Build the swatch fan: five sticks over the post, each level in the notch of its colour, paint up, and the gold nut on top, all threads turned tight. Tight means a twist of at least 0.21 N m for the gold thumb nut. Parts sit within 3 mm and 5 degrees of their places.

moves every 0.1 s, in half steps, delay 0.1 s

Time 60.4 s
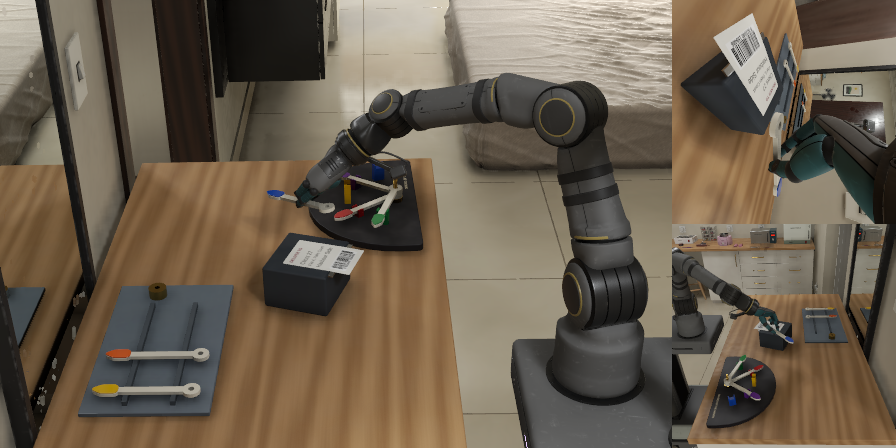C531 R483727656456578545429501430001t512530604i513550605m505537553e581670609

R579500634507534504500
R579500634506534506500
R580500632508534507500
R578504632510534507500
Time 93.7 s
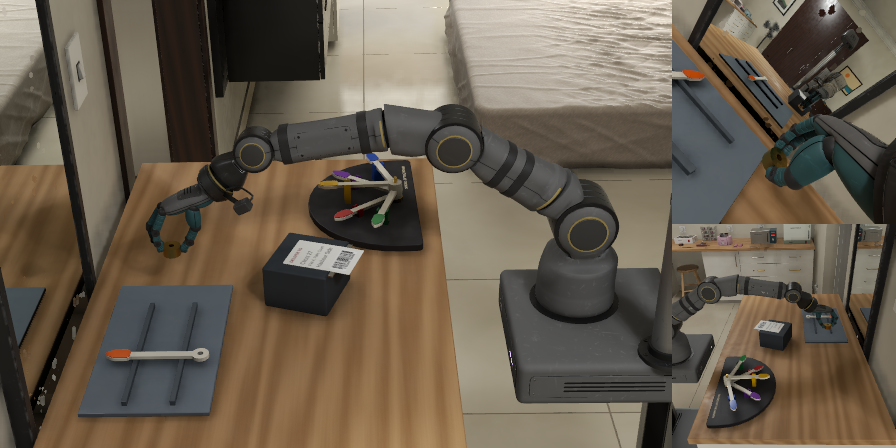C531 R430733632477597497403477489024t512522604i520558605m505559605e546683637

R629494596499486497500
R630498598499486497500
R630500600501484498500t502510498
R632500601501484498500
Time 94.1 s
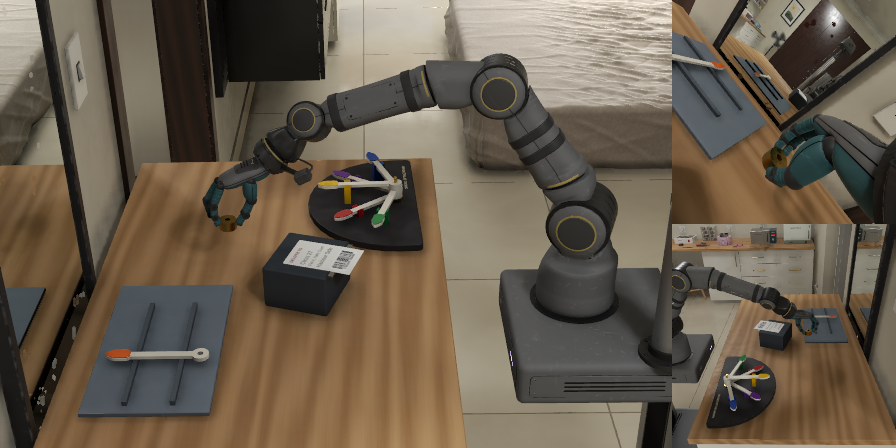C531 R453731648477597495405477481024t512522604i520558605m505559605e565671647

R632500601499484497500
R632500601499484497500
R630500600499484497500
R630500600498486499500
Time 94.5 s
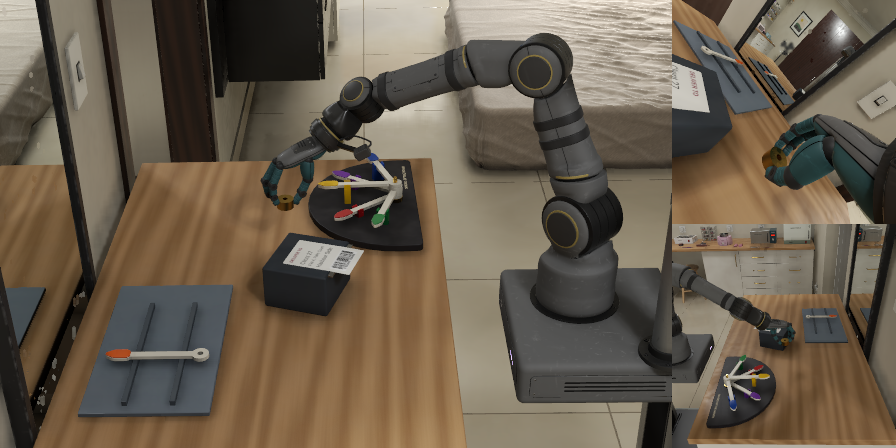C531 R476731665479597494407478472024t513522604i520558605m505559605e579666647

R628500600498486499500
R626500599498486499500
R621502595499486497500
R616504591499486497500
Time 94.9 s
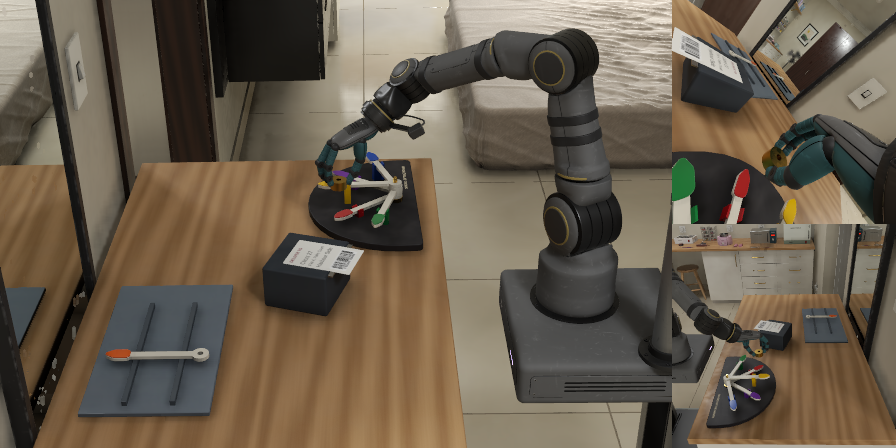C531 R502732684479597491410477464024t513522604i520558605m505559605e584665647

R605508584498486499500
R586512567498490499500
R560516549498492499500
R533512527
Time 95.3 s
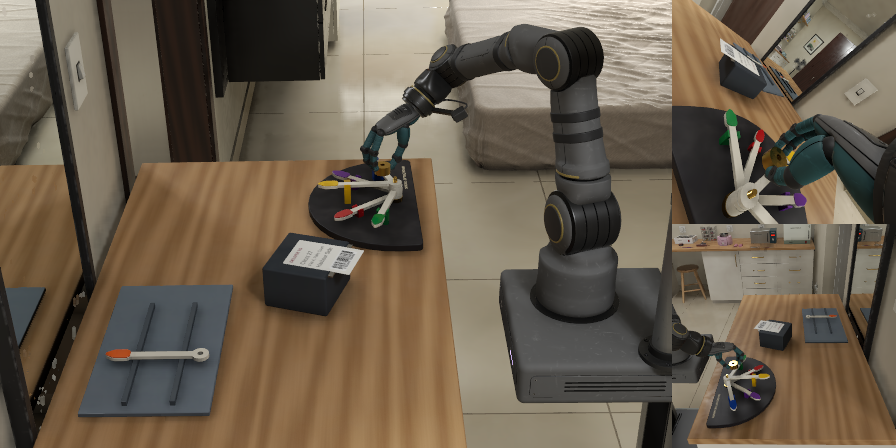C531 R517733695480597489412477458024t513522604i520558605m505559605e586666652

hold
hold
hold
hold
hold
